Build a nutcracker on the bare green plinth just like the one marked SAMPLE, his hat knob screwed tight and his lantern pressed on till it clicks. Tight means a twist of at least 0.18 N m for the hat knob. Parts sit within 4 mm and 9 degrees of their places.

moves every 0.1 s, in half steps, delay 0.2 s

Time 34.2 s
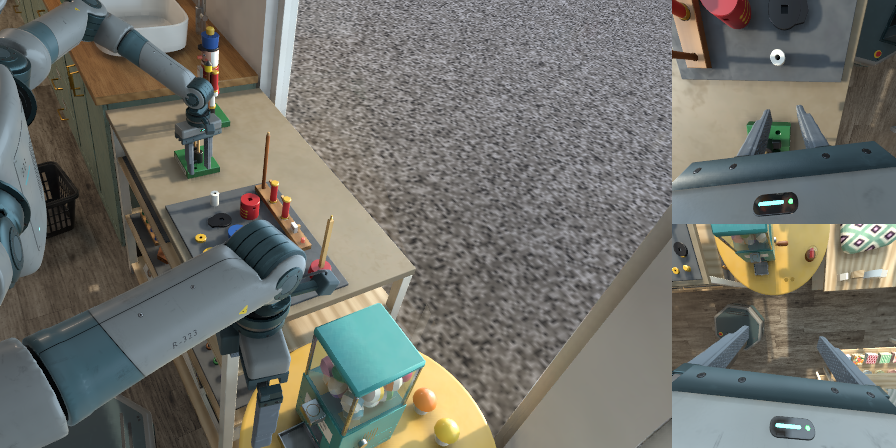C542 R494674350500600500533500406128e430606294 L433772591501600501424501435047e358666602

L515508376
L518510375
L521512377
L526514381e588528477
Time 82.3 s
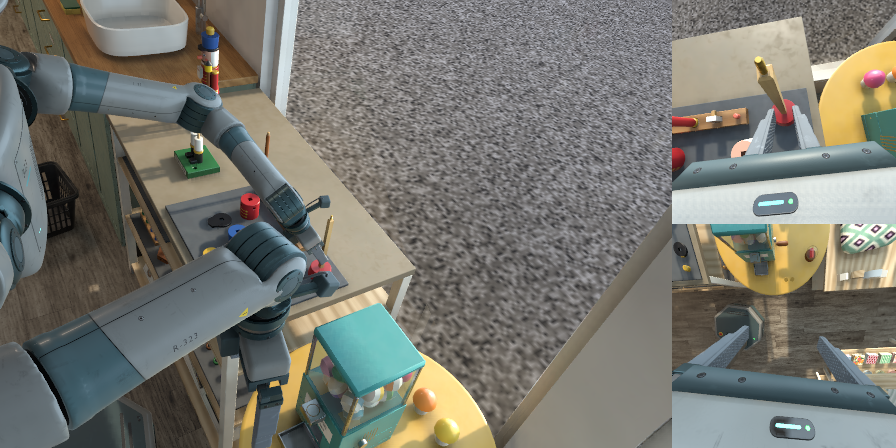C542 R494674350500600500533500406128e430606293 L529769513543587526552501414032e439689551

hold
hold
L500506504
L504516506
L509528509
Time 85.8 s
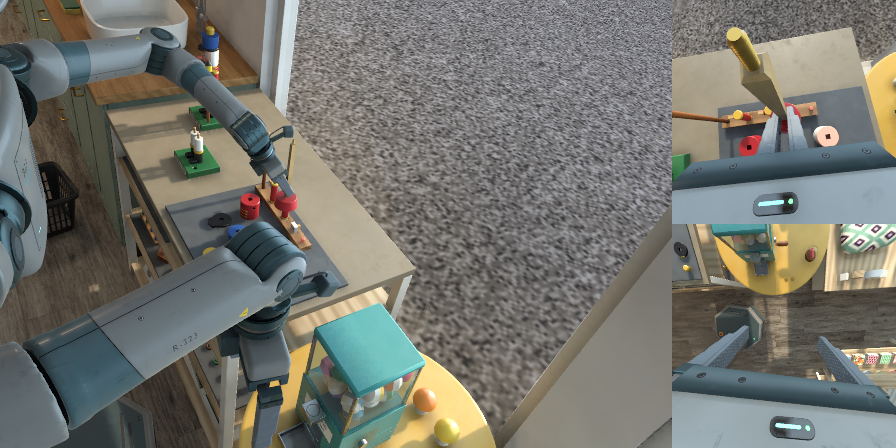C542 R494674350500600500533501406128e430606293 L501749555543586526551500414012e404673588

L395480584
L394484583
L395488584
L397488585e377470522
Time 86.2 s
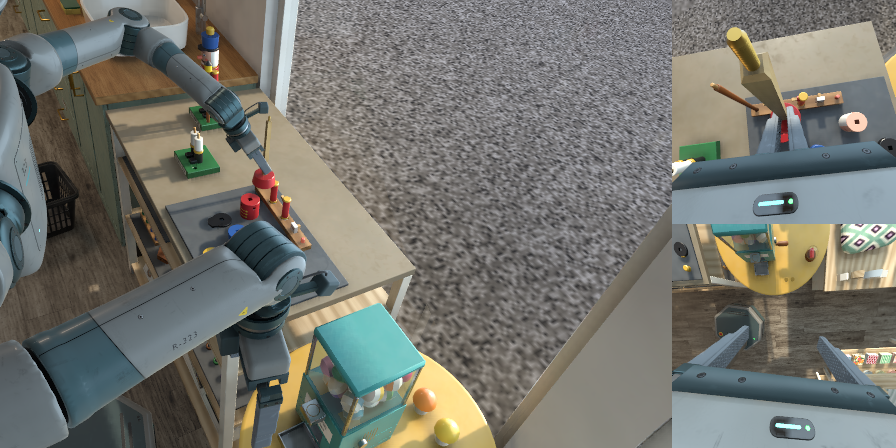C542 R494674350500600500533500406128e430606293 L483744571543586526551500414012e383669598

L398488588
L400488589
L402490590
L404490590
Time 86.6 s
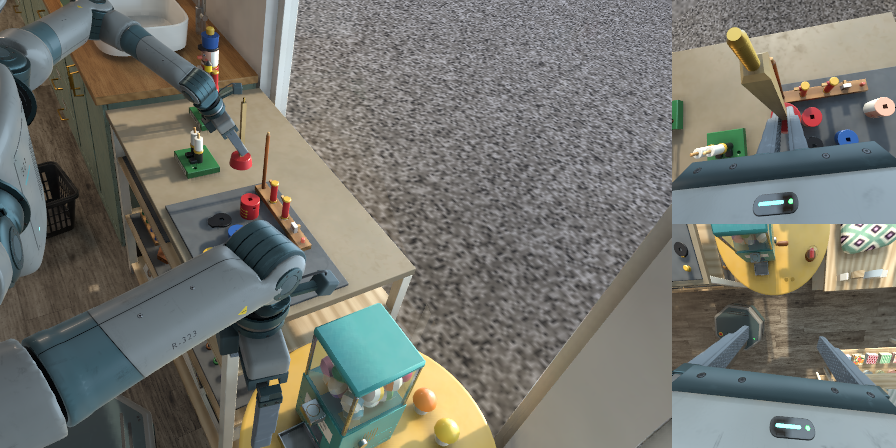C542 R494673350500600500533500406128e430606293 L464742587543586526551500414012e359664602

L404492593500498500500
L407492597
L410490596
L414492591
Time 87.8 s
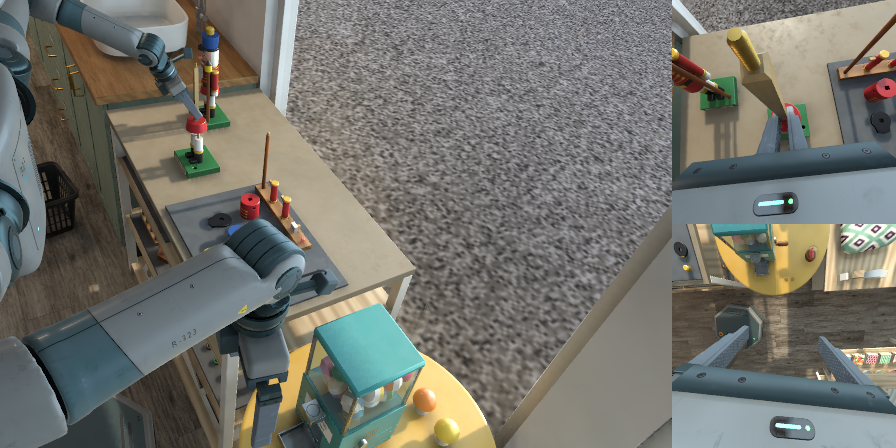C542 R494673350500600500533500406128e430606294 L426744626543586526552500414012e319654597

L496498498
hold
L498500499
L498502499
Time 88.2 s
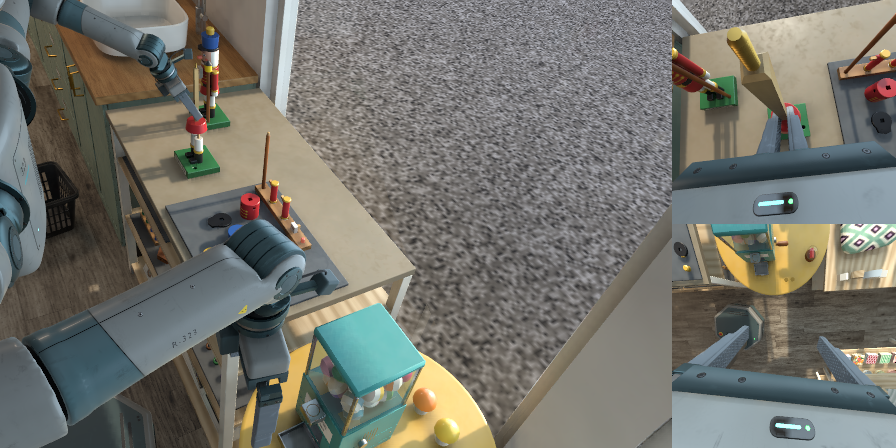C542 R494673350500600500533500406128e430606294 L426744626543587526552500414012e319654597

L498506499
L498508499
L498510499
L498512499
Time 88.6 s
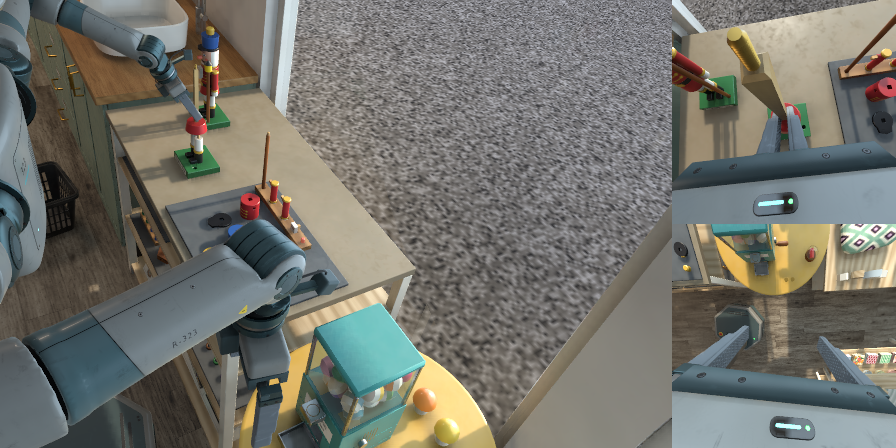C542 R494674350500600500533500406128e430606294 L426745626543587526552500414012e319654597

hold
hold
L497506501
hold
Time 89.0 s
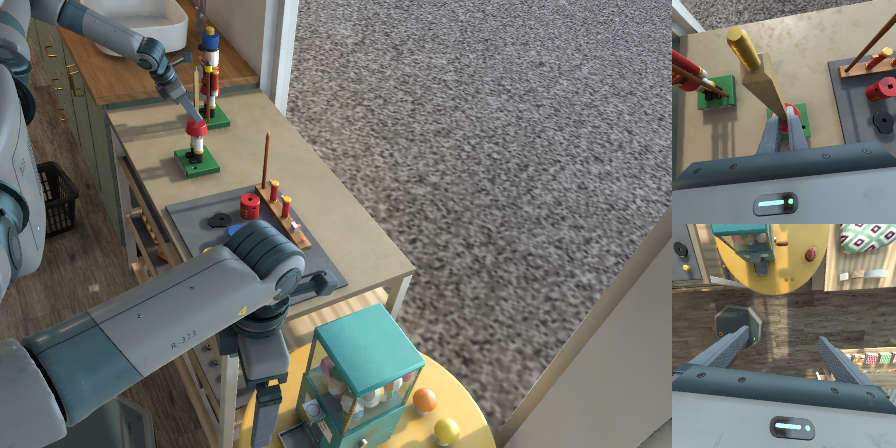C542 R494674350500600500533500406128e430606294 L426747625543586526552500414012e320655597

hold
hold
L497502501
L497508501
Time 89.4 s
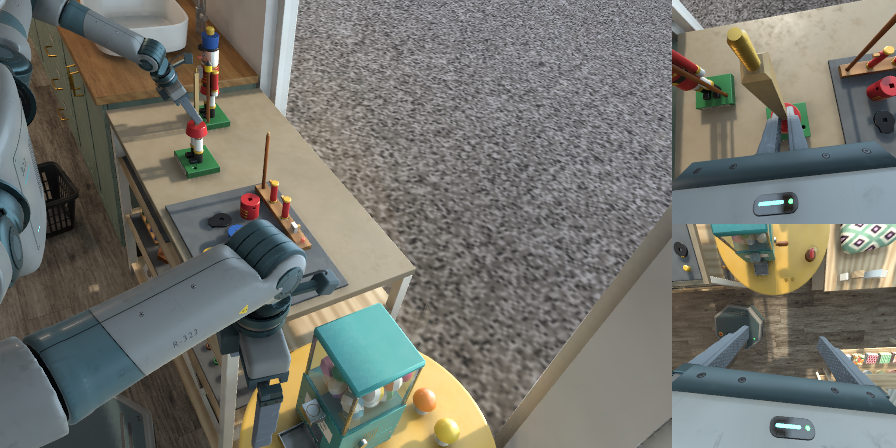C542 R494674350500600500533500406128e430606294 L427748625543587525552499414012e320655597

L497514501502500501500
L497516501
hold
hold
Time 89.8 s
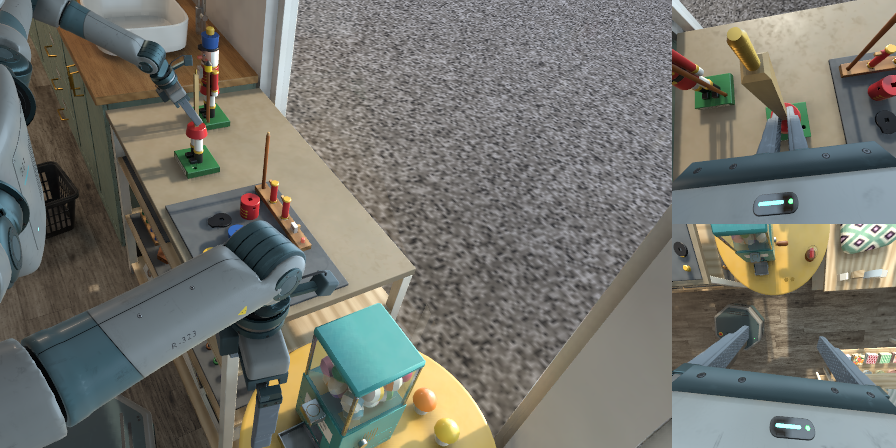C542 R494674350500600500533500406128e430606294 L427750625543587526551500414012e321655598

hold
L497500501500500500521
hold
hold
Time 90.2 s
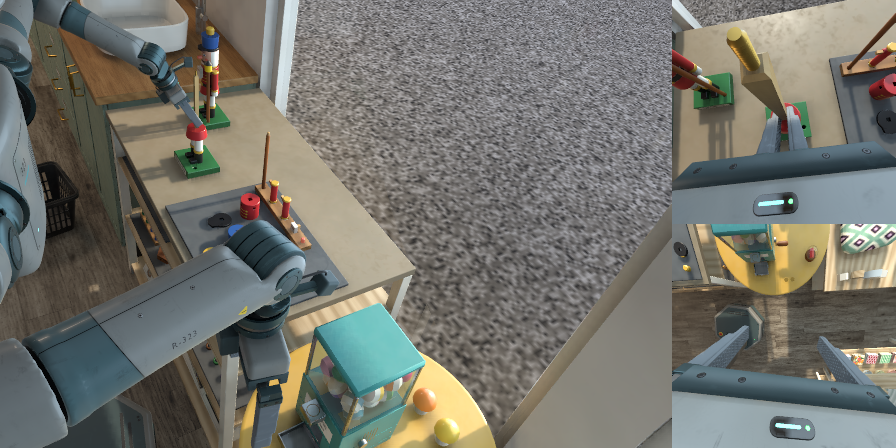C542 R494674350500600500533500406128e430606294 L427750625543587526551500414014e321655598

hold
hold
L494490495
L487482489
L472476475
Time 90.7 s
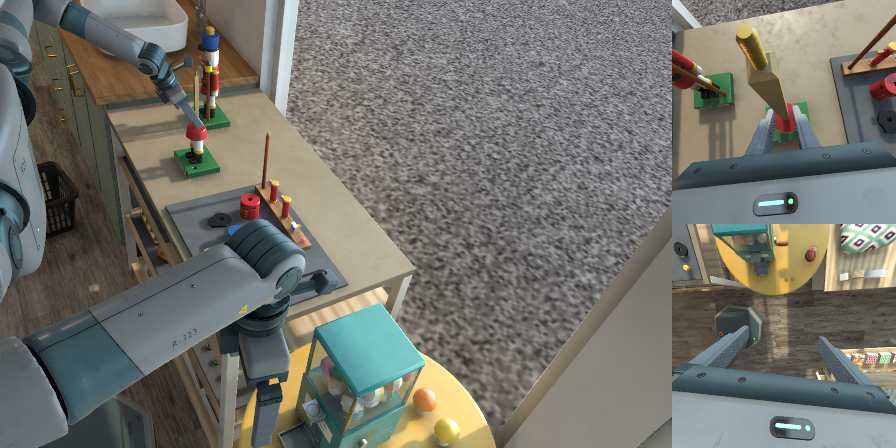C542 R494673350500600500533500406128e430606294 L426751626543587526551500414033e321655598

L461480458500500500504e458492486
L455508437
L454538426500500500503
L458560414
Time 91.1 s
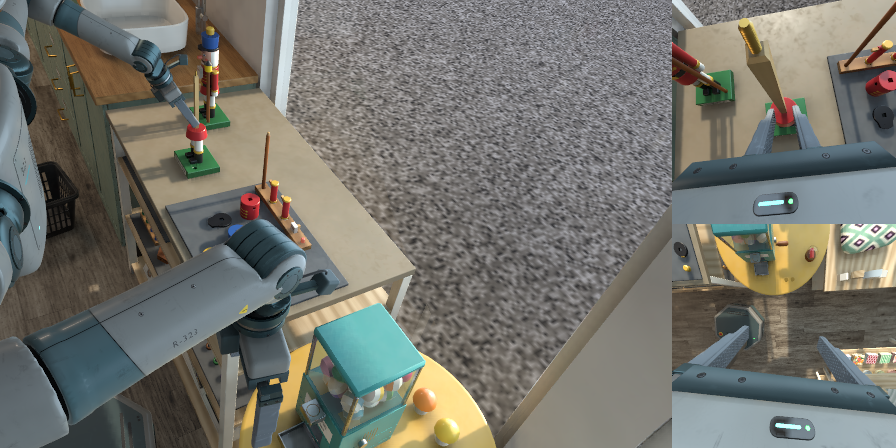C542 R494674350500600500533500406128e430606294 L423748622543587526551500414037e316654596

L467568405500500500505
L486564394
L508552390500500500504
L533532389
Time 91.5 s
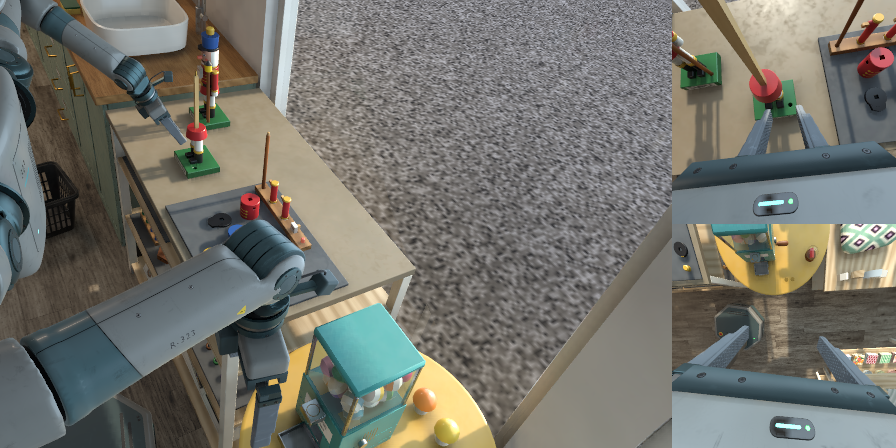C542 R494673350500600500533500406128e430606294 L416755610543587526552500414045e314654595

L554516393500500500505e594538527
L570504396e608538525
L579498401500500500504e622540520
L580496402e627544514
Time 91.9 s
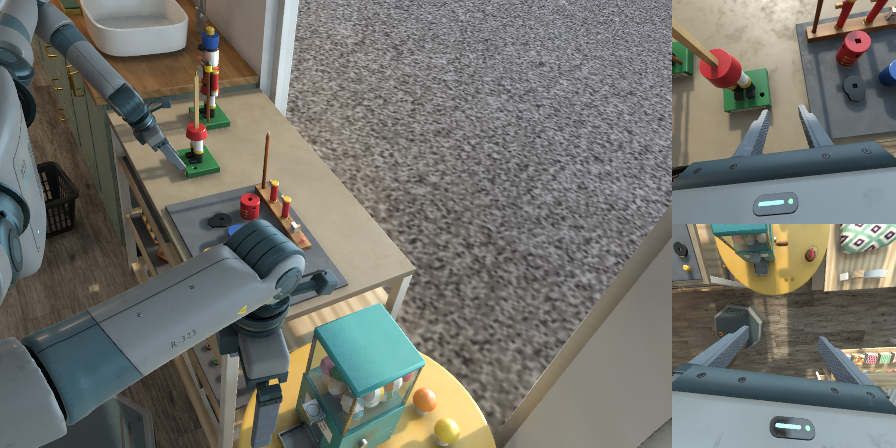C542 R494673350500600500533500406128e430606294 L420764588543586526552500414054e325660599

L580494402500500500504e633544506
L579492403e638542497
L579494403498500499505e638542488
L581494404e642538479
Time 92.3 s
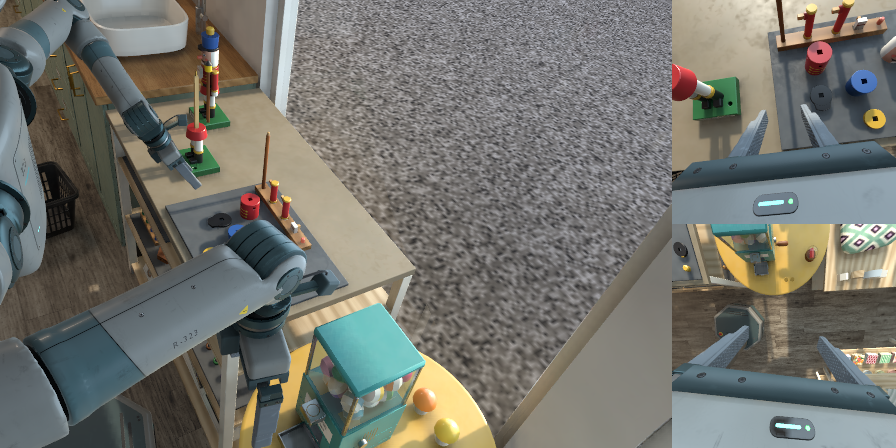C542 R494674350500600500533500406128e430606294 L435764570543586526552501414062e348668602

L581494404500500500504
L582494402
L580494402500502500504
L578496402e631530444
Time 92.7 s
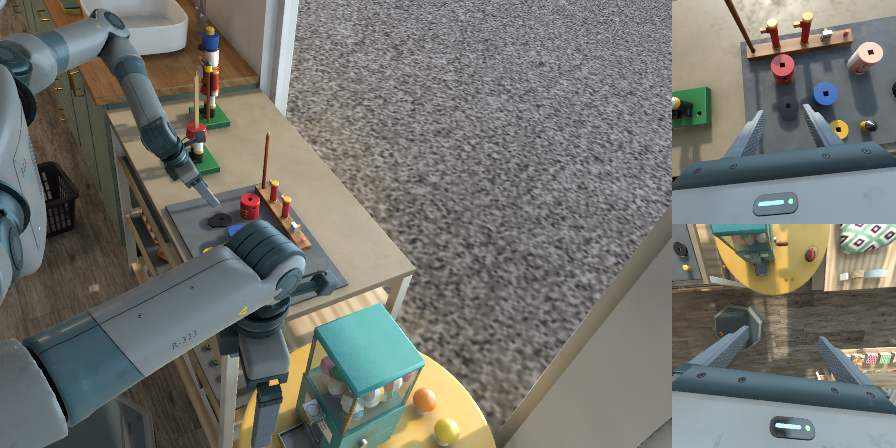C542 R494674350500600500533500406128e430606294 L450763552543586526552500415071e374675599

L578498402500500500503e627528438
L578504402e622530429
L576510402e614532423
L574518401e605532420
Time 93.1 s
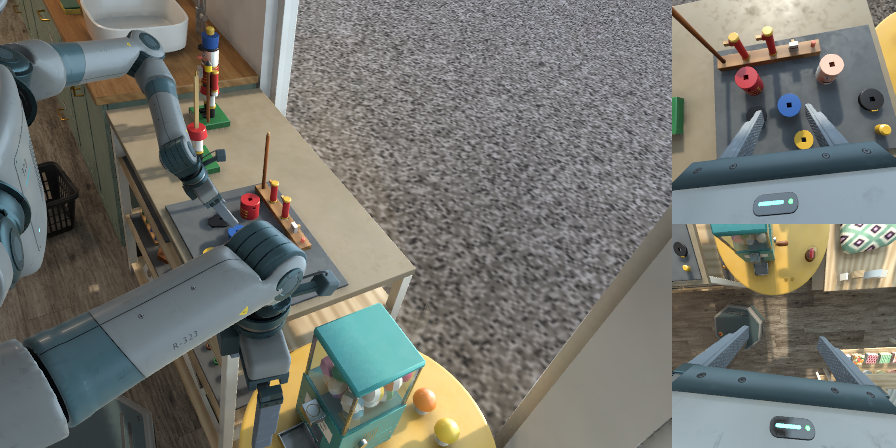C542 R494674350500600500533500406128e430606294 L463763537543587526551500414078e398681589

L573522402e597532414
L571530403e587534411
L568534404e577538409
L565536405e571534408
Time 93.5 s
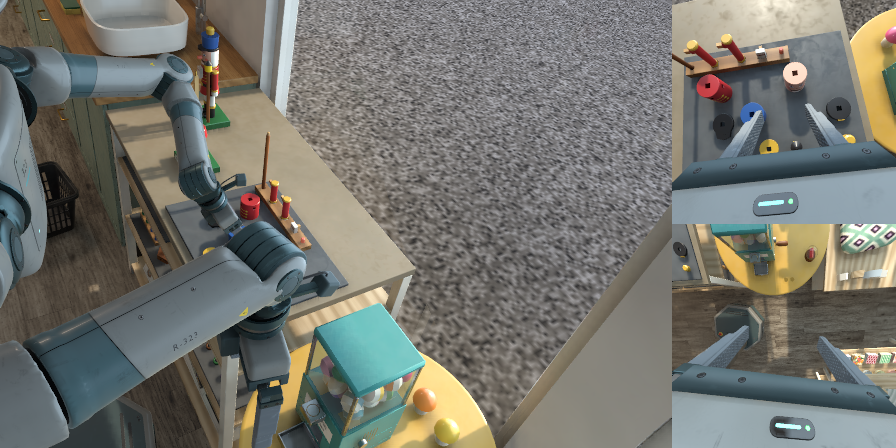C542 R494674350500600500533500406128e430606294 L479766517542587526552501415078e418687575

L561538410e561534410
L551544425e544534421
L537548445e527534437
L520544470e511530461
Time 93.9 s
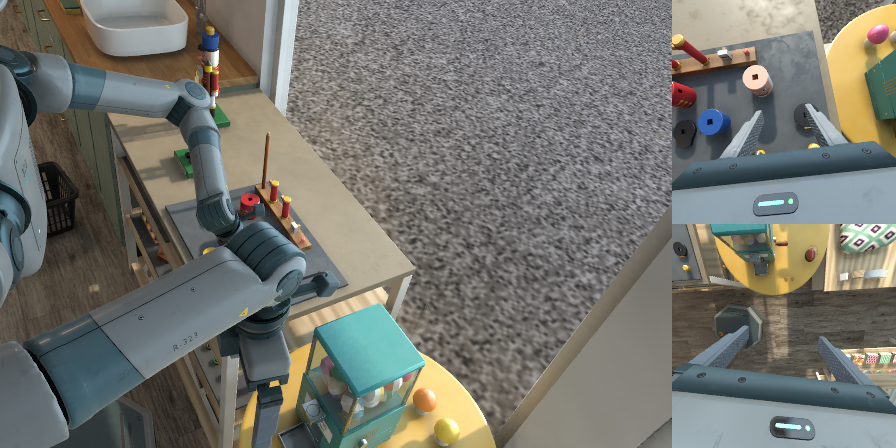C542 R494674350500600500533500406128e430606294 L492773499542587527552501415078e432694557

L506534487e501522480
L501518498e498512495
L497508501e499504497
hold
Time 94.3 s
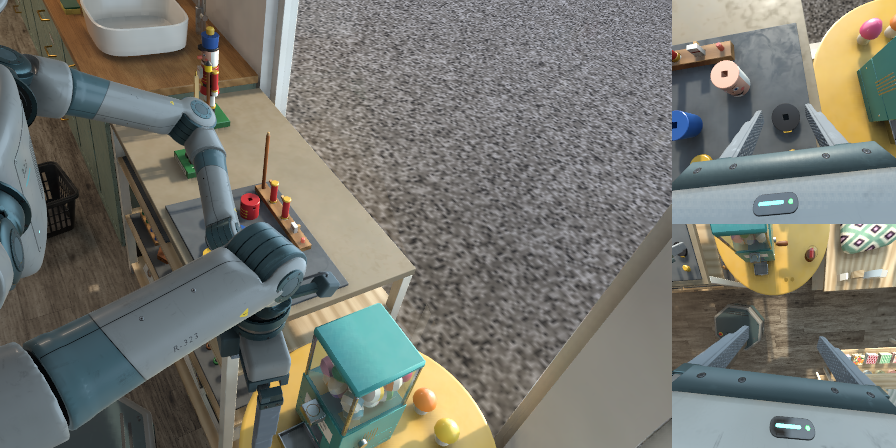C542 R494674349500600500533500406128e430606294 L497781492542587527552501415078e435699548

hold
hold
L497506501
L497516501
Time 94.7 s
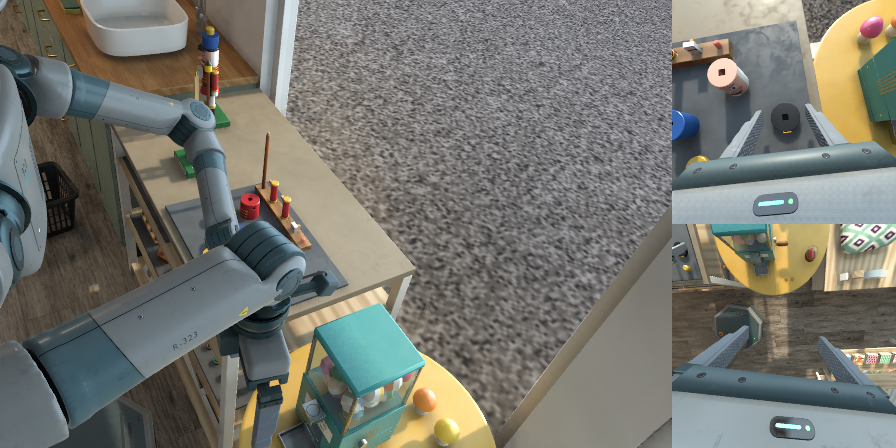C542 R494674350500600500533500406128e430606293 L497782492543587526552501414078e435700548

L497524501
L499524502
hold
hold
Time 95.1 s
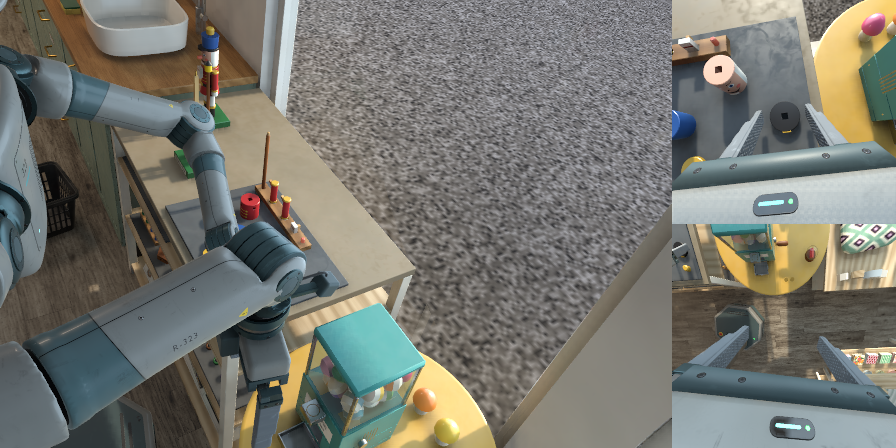C542 R494674350500600500533500406128e430606293 L497785491542587526552501414078e435701548

L497500501
L497500501498500499460
L497498501498500499460
L497498501500500500460
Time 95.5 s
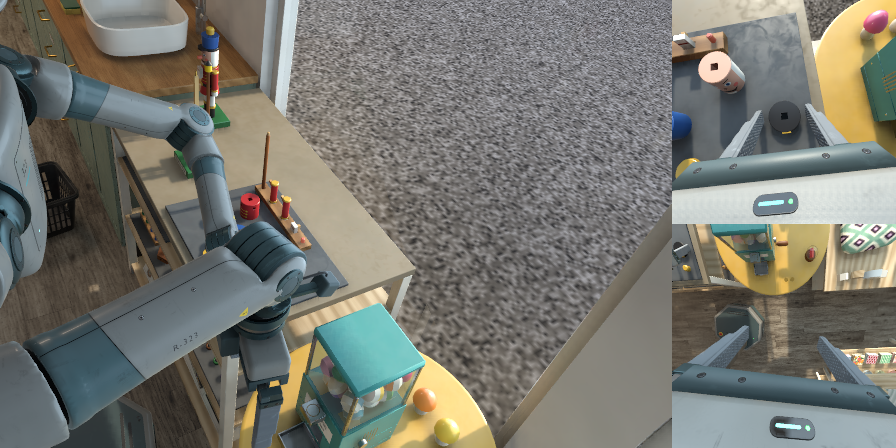C542 R494674350500600500533500406128e430606293 L498787491543587526552501414078e434702547

L497498501500500500490
L497498501500500500490
L497498501500500500490
hold
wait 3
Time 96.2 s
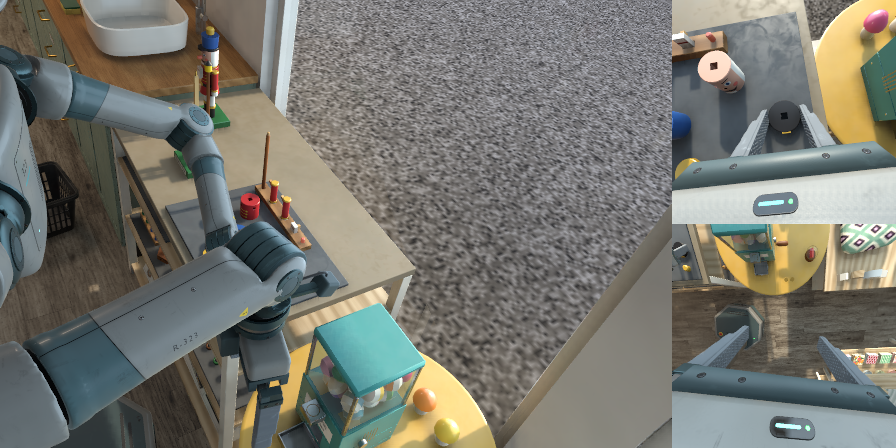C542 R494674350500600500533500406128e430606293 L497787492543587526552500414058e434703547

L499488502
L497474505
L491454518e501472525
L481440533e495460542
L471428559e481452564
L462424577500500500500e467446580
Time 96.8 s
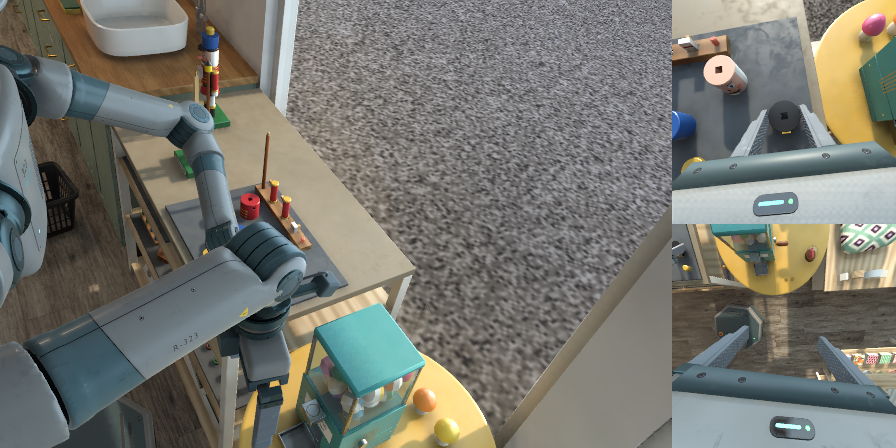C542 R494674350500600500533500406128e430606293 L497783492543587526552500414058e434701549

L456422588e456442588
L454420591e450438587
L454420591
L454420591
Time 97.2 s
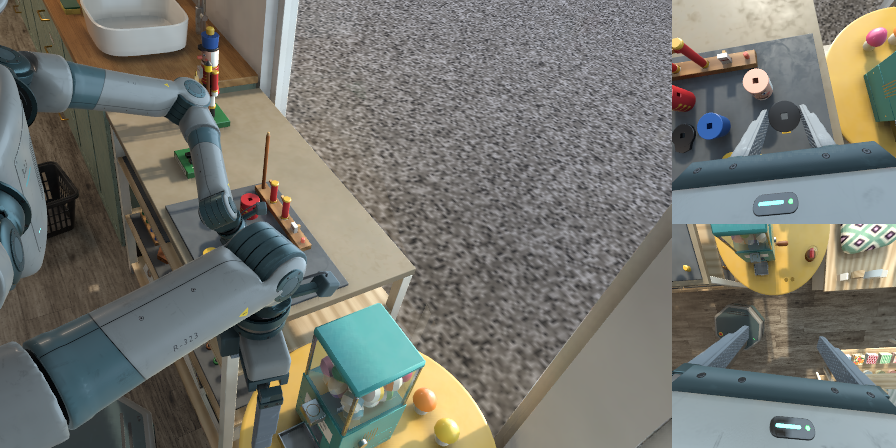C542 R494674350500600500533500406128e430606294 L491770505543586526551500414058e429691563

L452424592
L449426593e422442575
L448426595e417436573
L447428597e408440568
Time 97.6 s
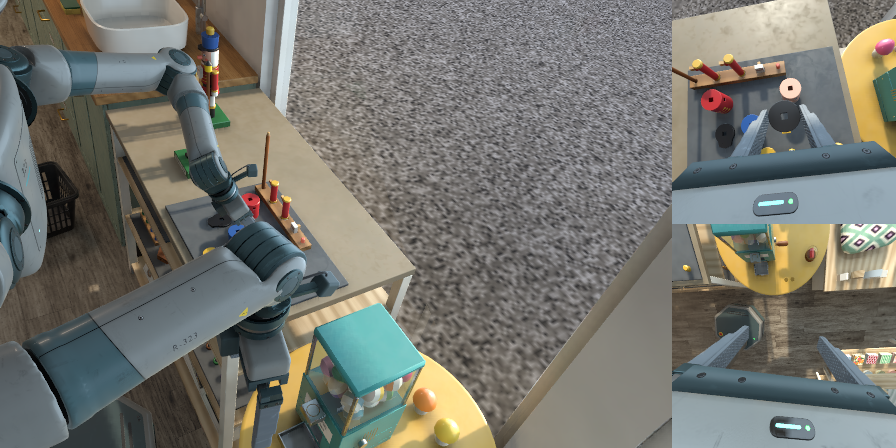C542 R494674350500600500533500406128e430606293 L483756521543587526551500414058e417680578

L446430596e398442565
L444434595e393446558
L443436597e387446551
L441438596
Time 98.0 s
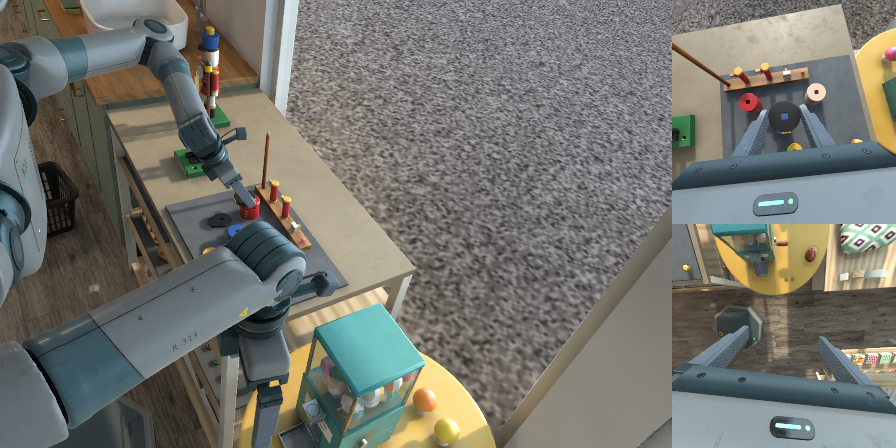C542 R494674350500600500533500406128e430606293 L474743538543587526551500414058e400669591

L439438595
L438438597
L438440597
L437442598
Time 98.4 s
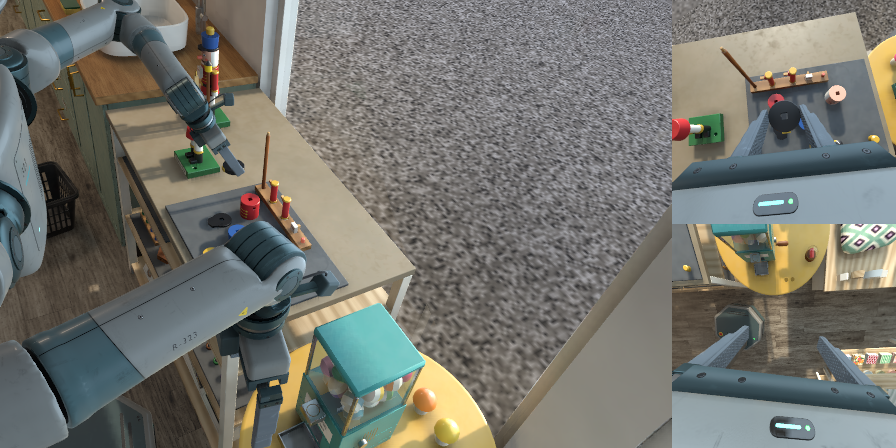C542 R494674350500600500533500406128e430606293 L464731556543587526551500414058e377660600

L439442599
L441444600
L443444601
L443448601
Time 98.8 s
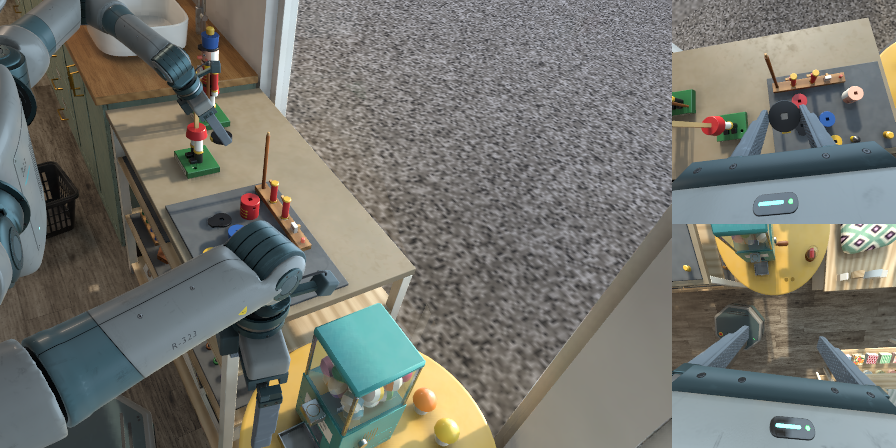C542 R494674350500600500533500406128e430606293 L453721573543587526551500414058e353655603

L444448604
L446450605
L447452606
L447454606
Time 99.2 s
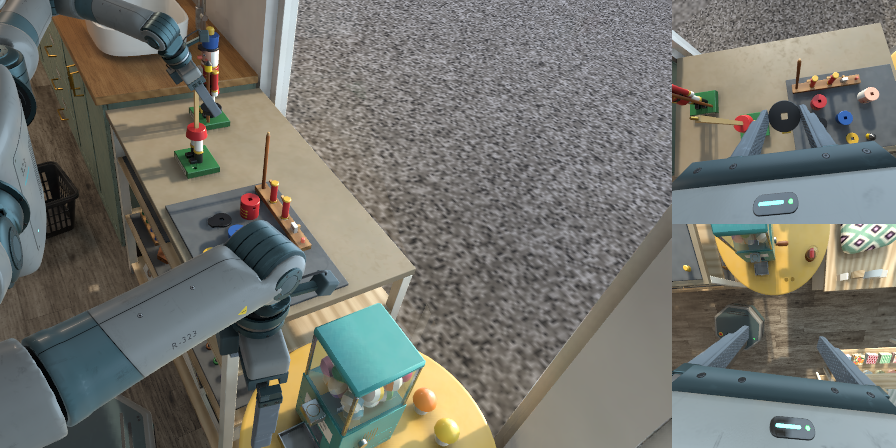C542 R494674350500600500533500406128e430606294 L442711592543587526551500414058e332653601

L448454604
L451458598
Re502500501 L457470586e471508490
L465488570502498501500
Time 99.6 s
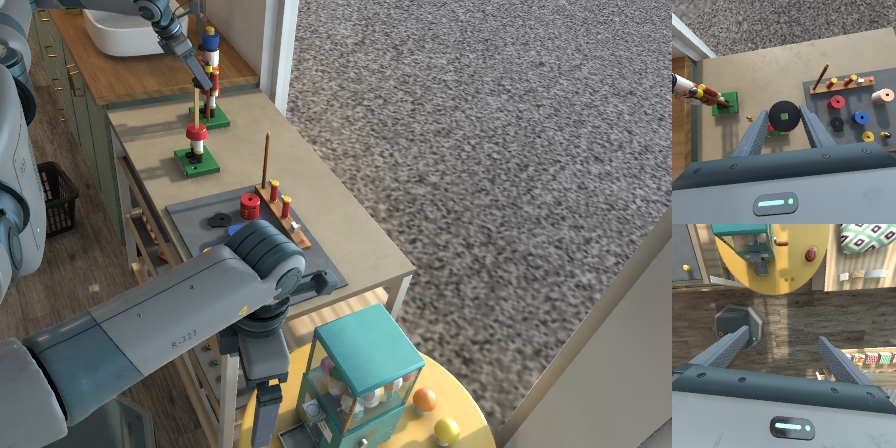C542 R494674350500600500533500406128e430606294 L433703611543587525551500414058e320653597

L479506543
L488516519
L496514504
hold
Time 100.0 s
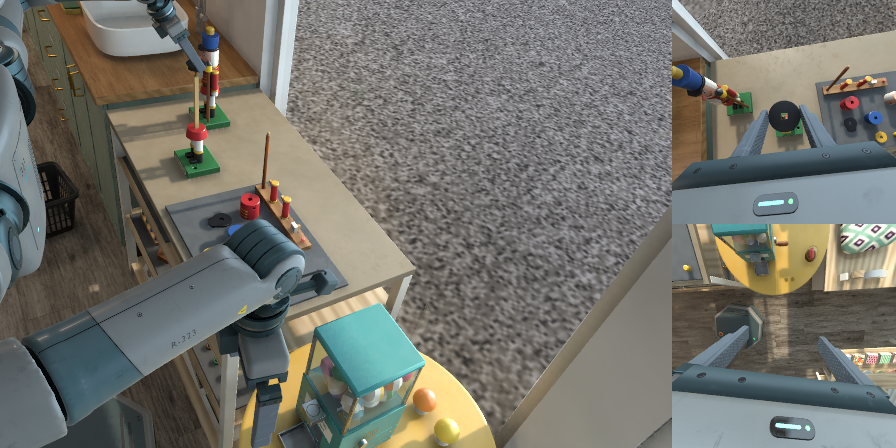C542 R494673350500600500533500406128e430606294 L427700625543587526552500414058e315654596

L496500498
hold
hold
hold
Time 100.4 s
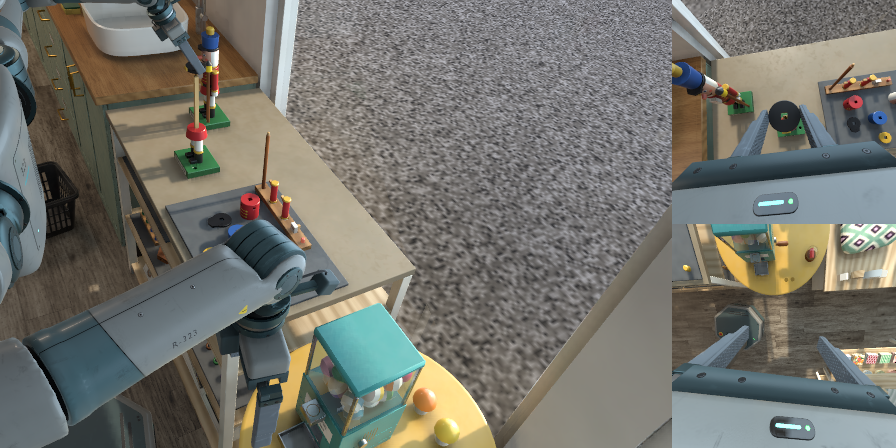C542 R494674350500600500533500406128e430606294 L426702626542587526552501415058e314654595

hold
L500498496
hold
hold
L499496497
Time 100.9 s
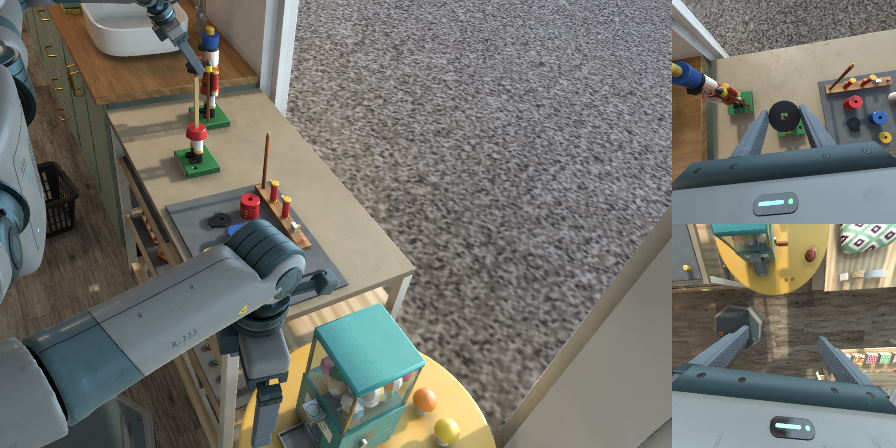C542 R494673350500600500533500406128e430606294 L426702625542587526552500415058e314654595

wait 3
L498500499
L498504499
L498508499
L498510499
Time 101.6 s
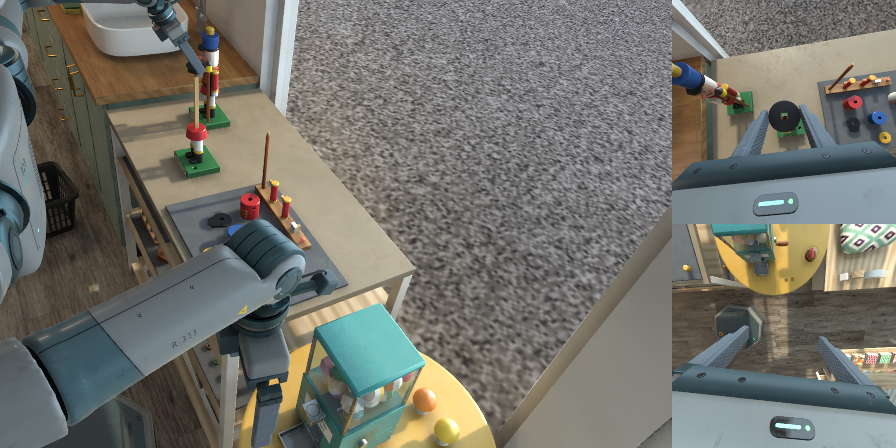C542 R494673350500600500533500406128e430606294 L427702625542587526552500415058e314654595

L498510499
L498510499
L496512498
L496512498
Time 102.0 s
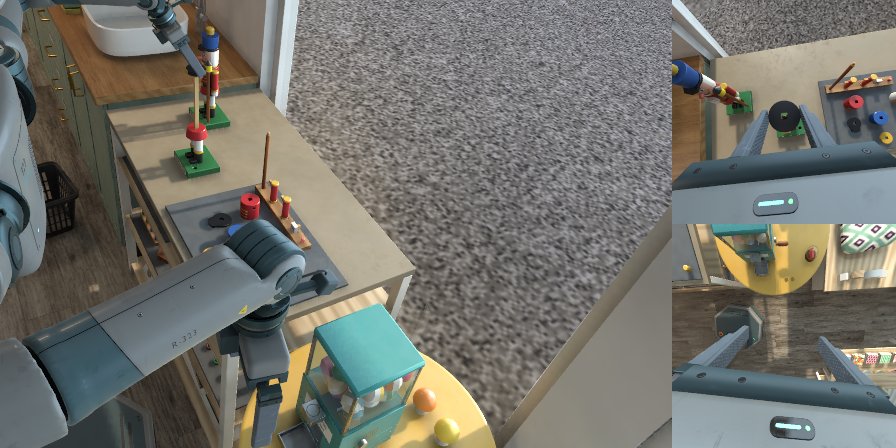C542 R494673350500600500533500406128e430606294 L427704625542587526552500415058e314654595

L496512498
L499512497
L499512497
L499508497
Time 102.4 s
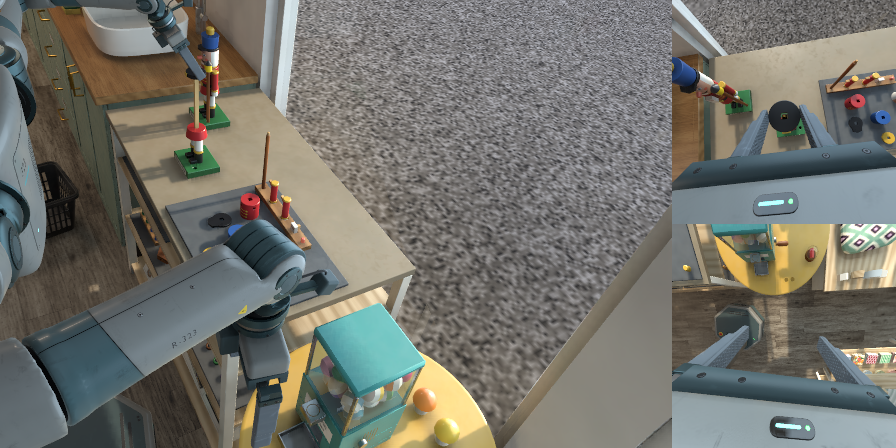C542 R494673350500600500533500406128e430606294 L427707625542587526552501415058e314654595

hold
hold
hold
hold
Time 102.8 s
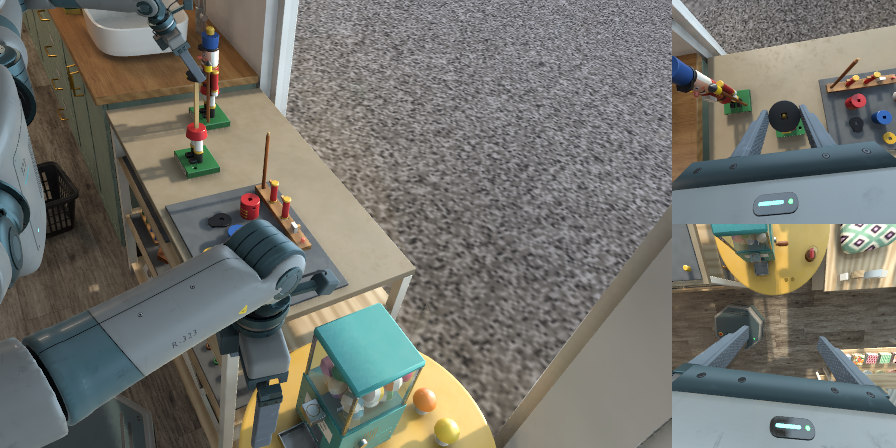C542 R494673350500600500533500406128e430606294 L427708625542587526552500415058e314654595

L498506499
L498518499
L498540499
L498558499
L498574499
L496584498
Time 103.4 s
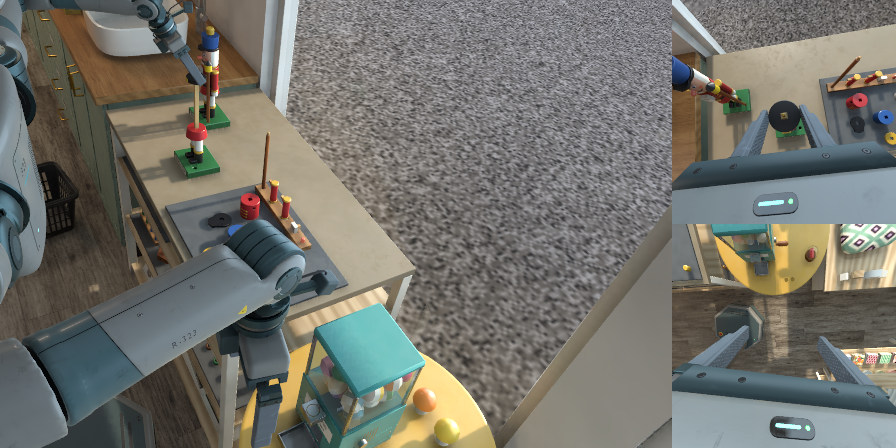C542 R494673350500600500533500406128e430606294 L427712625542587526552501415058e314654595

L496592498
L496594498
L499592497
L499590497
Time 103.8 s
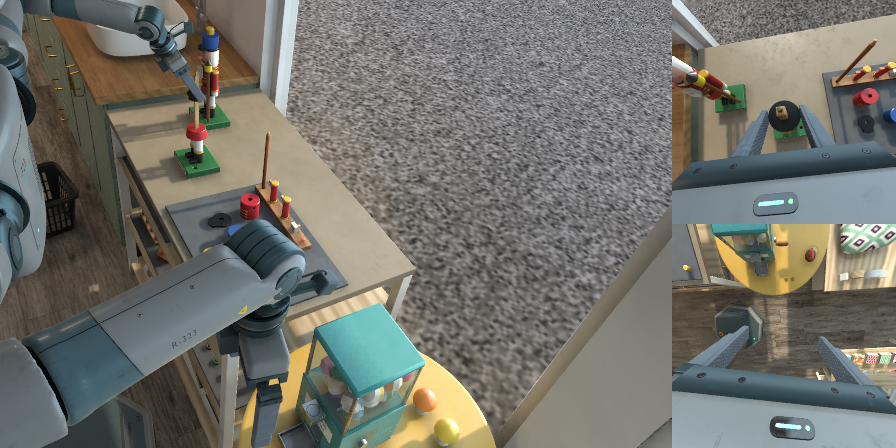C542 R494673350500600500533500406128e430606294 L427727625542587526552500415058e315655596

L499584497
L496574498
L499554497
L496536498
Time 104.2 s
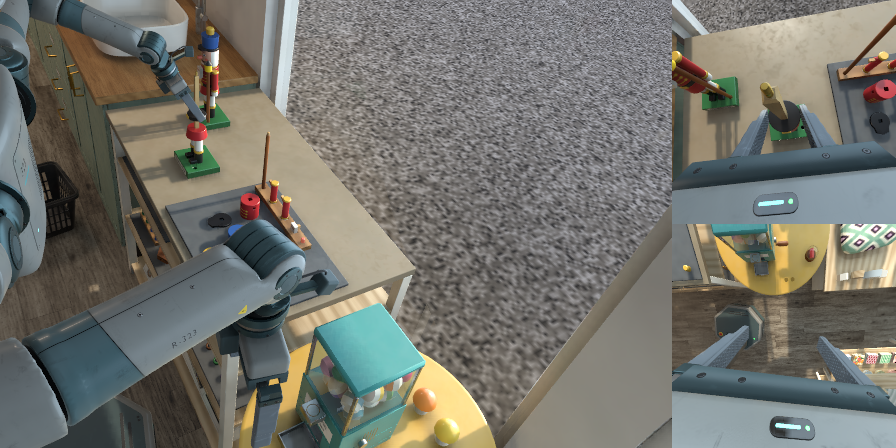C542 R494673350500600500533500406128e430606294 L427744625542587526552500415058e319656597

hold
hold
L499500497
hold
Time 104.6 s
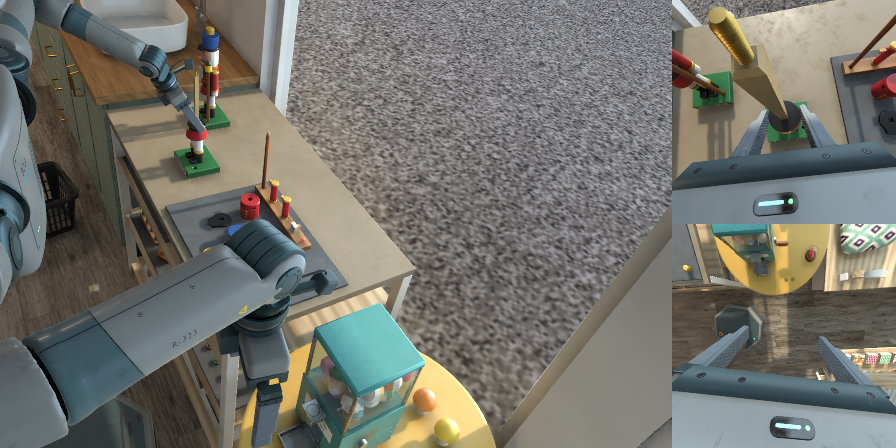C542 R494673350500600500533500406128e430606294 L427752625542587526552500415058e322657598

hold
L498500499500500500521
hold
hold
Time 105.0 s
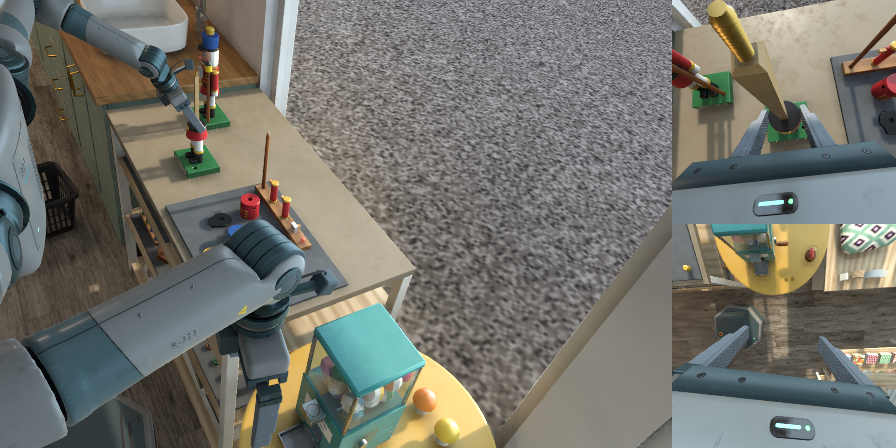C542 R494674350500600500533500406128e430606294 L427752625542587526552501415058e322657598

hold
L496496498
L494488495
L489478490
L482468473
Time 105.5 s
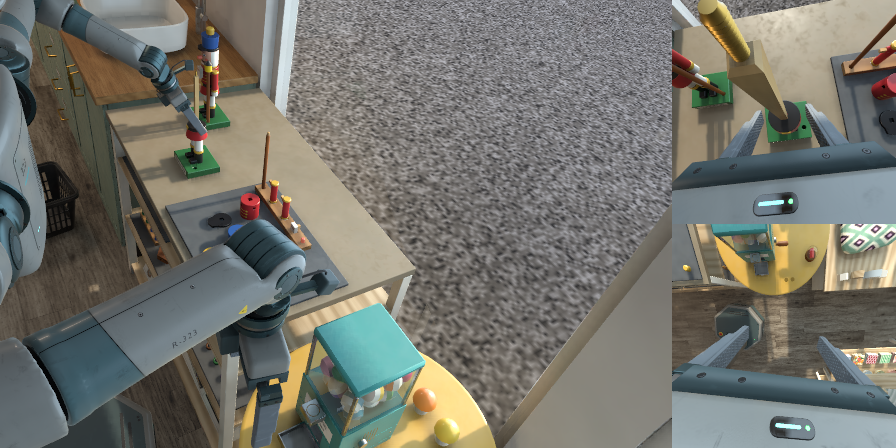C542 R494673350500600500533500406128e430606294 L427753625542587526552500415079e322657598

L477462453
L479474425
L488492403e487504496
L504512388
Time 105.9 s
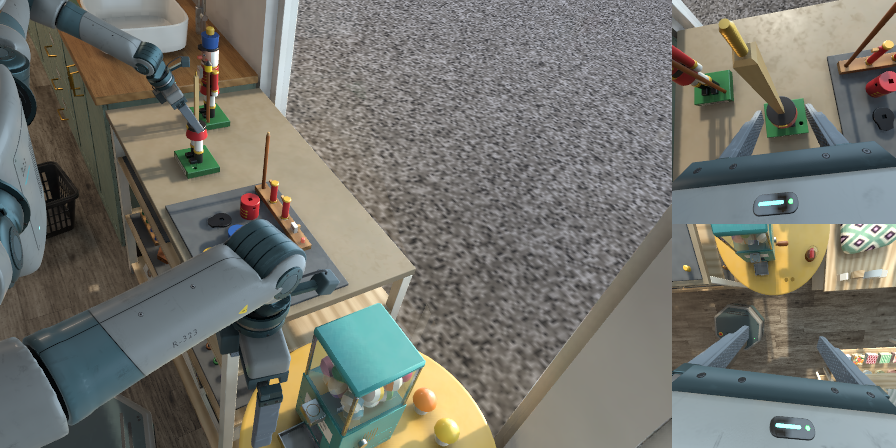C542 R494673350500600500533500406128e430606294 L425749622542587526552501415079e318655597

L521522385
L546528394e578514523
L565530405e606518530
L582532416e626516529
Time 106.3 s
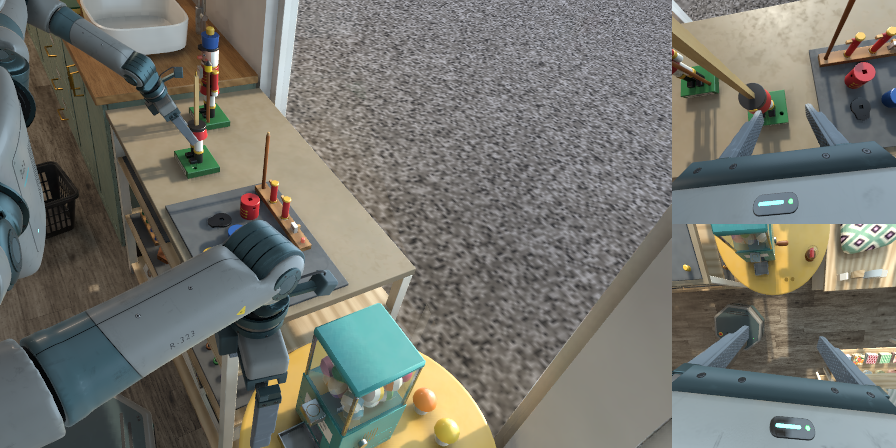C542 R494673350500600500533500406128e430606294 L424749602542587527552501415079e319657597

L591532425e637524521
L598530433e640524514
L600530438e639530504
L605526443e639528495
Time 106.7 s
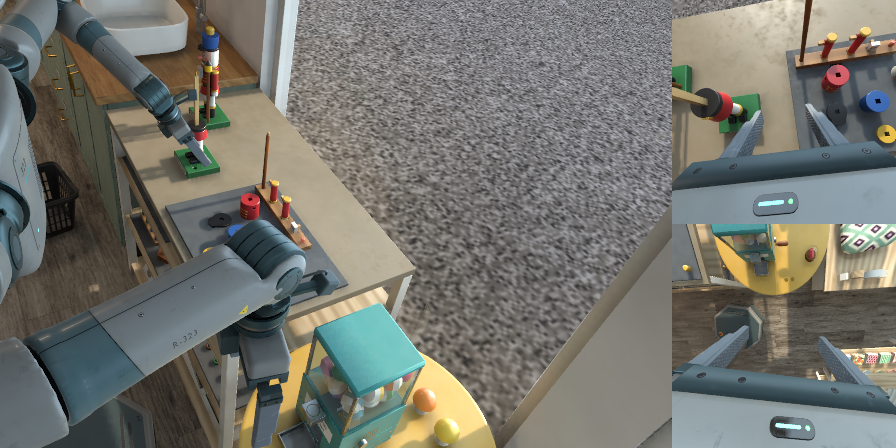C542 R494674350500600500533500406128e430606294 L439755587543587526552501415079e340660602

L607524446e635522489
L606520452
L602520457
L582528465
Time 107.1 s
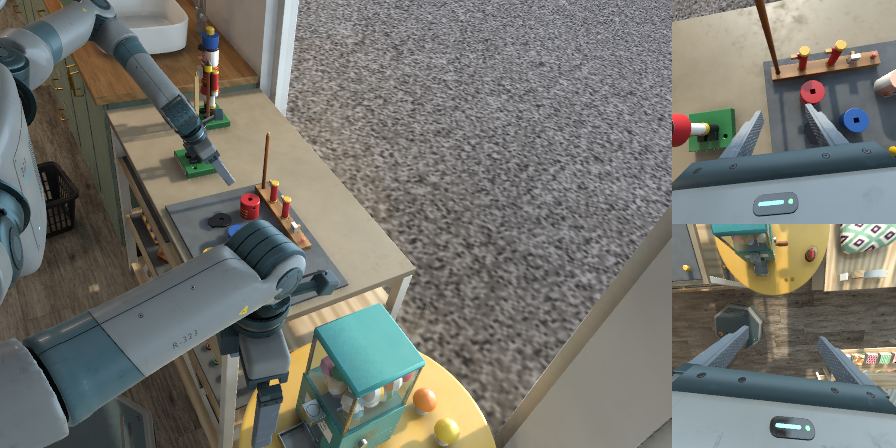C542 R494674350500600500533500406128e430606294 L458760576542587526552501415079e365665602

L562536475499502497500
L534538486
L514530494
L501516498
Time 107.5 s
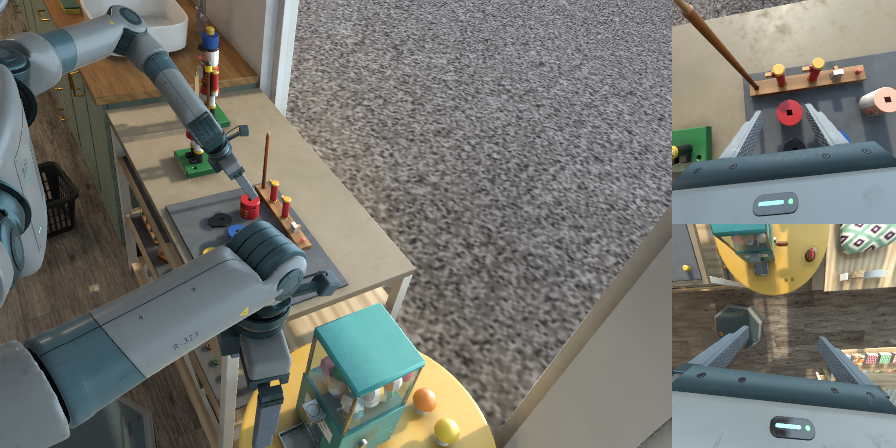C542 R494674350500600500533500406128e430606293 L474765570542587526552501415079e384670597

L497506501500500500500
hold
hold
hold
